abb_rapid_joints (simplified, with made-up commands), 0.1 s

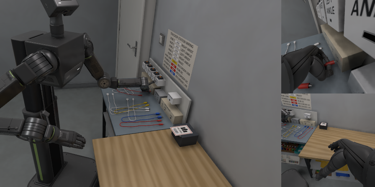R joints -51 42 48 131 97 -68 -7, 276 -323 197, -14 51 -85, 97 26 0, 81, tips 13 -10 103, 18 89 104, 3 90 105, -11 90 102, -24 88 86. L joints 18 13 22 69 -39 -72 115, 480 552 15, 41 28 -87, 55 -84 -1, 1, tips 14 -29 90, 16 -46 92, 5 -38 52, -9 -36 46, -18 -35 43. Torso joints 781. Base. Camera 646 -936 843, -13 86 -49, 97 21 10
T_ROB_R: MoveAbsJ [-50.9,42.2,47.5,131.3,96.7,-67.6,-6.9], v10, fine, tool0;
T_ROB_R: g_MoveTo 80.6;
T_ROB_R: Set_thumb [12.5,-10.4,103.3];
T_ROB_R: Set_index [17.7,89.0,104.3];
T_ROB_R: Set_middle [3.3,89.6,105.3];
T_ROB_R: Set_ring [-10.5,89.9,102.2];
T_ROB_R: Set_little [-23.7,87.9,85.8];
T_ROB_L: MoveAbsJ [18.0,13.1,22.3,69.1,-38.7,-72.4,115.0], v10, fine, tool0;
T_ROB_L: g_MoveTo 0.9;
T_ROB_L: Set_thumb [13.7,-28.5,90.3];
T_ROB_L: Set_index [15.5,-46.3,91.6];
T_ROB_L: Set_middle [5.2,-37.7,52.5];
T_ROB_L: Set_ring [-8.8,-36.5,46.3];
T_ROB_L: Set_little [-18.4,-35.3,42.5];
Set_torso [780.5];
Set_base [0.0,0.0,0.0];

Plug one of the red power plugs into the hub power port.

T_ROB_R: MoveAbsJ [-50.9,42.2,47.6,131.3,96.7,-67.6,-6.9], v10, fine, tool0;
T_ROB_R: Set_thumb [12.5,-10.3,103.3];
T_ROB_L: MoveAbsJ [19.4,12.3,23.7,67.5,-40.5,-71.6,114.8], v80, fine, tool0;
T_ROB_L: g_MoveTo 0.3;
T_ROB_L: Set_thumb [15.3,-36.9,86.1];
T_ROB_L: Set_index [16.8,-38.3,87.4];
T_ROB_L: Set_ring [-9.1,-35.9,46.7];
T_ROB_L: Set_little [-17.9,-34.7,43.0];
Set_base [0.0,0.1,0.0];
